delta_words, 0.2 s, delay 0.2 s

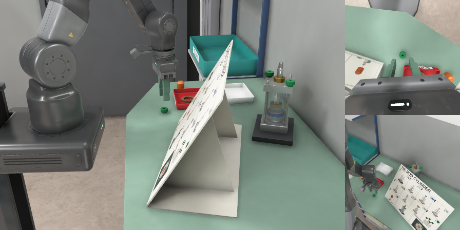R -34 466 1113, 0 100 0, -28 0 96, 36. Base. Camera 531, -1 44 90, 100 2 0

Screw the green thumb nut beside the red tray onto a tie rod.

R left 1 down 6 near 1 B500500500
